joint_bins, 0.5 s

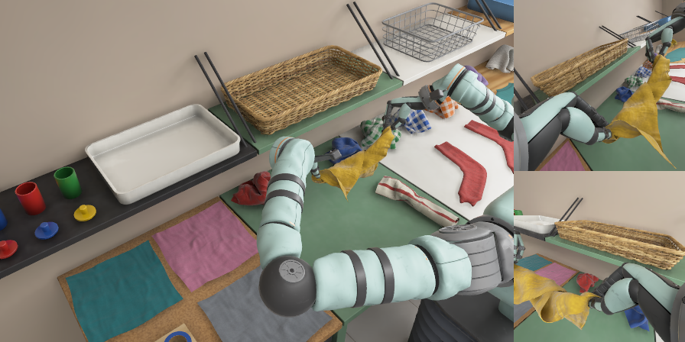R joints 58 41 -25 124 86 -100 108, 472 -40 340, -4 61 -79, 100 9 1, 0, tips 11 32 105, 16 41 105, 2 37 104. L joints 60 87 -42 117 119 -54 41, 471 203 327, -12 -43 -89, -91 42 -8, 0, tips 12 -29 105, 16 -40 105, 5 -41 106. Torso joints 238. Base. Camera -129 776 1028, 63 -43 -65, -58 -81 -4

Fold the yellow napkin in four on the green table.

213 136 93 104 180 73 148 1 128 128 128 128 128 128 128 128 128 111 124 126 127 128 150 128 0 128 128 128 128 128 128 128 128 128 128 128 128 128
